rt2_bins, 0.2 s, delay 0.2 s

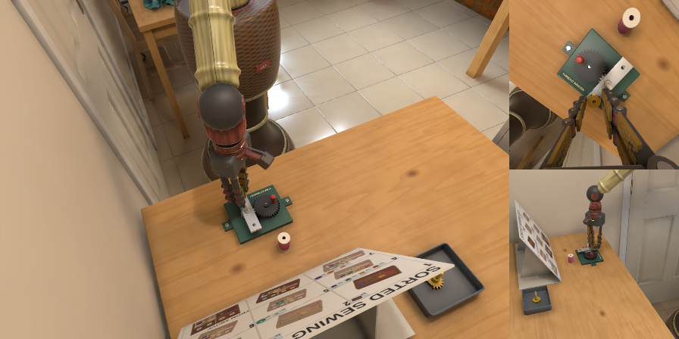R 621 -409 59, -1 0 -100, 46 -89 0, 30. Camera 1016 -604 714, -52 32 -79, 62 78 -9

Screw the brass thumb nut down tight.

0 128 128 128 128 128 213 197
